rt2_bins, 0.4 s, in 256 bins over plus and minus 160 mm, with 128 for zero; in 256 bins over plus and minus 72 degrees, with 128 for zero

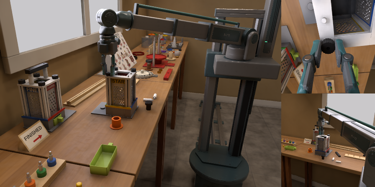R 639 -614 216, 0 0 -100, 7 100 0, 24. Base. Camera 1564 -240 508, -90 -22 -37, -24 97 2

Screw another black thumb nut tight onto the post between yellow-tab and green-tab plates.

0 128 128 128 128 128 128 154 128 128 128
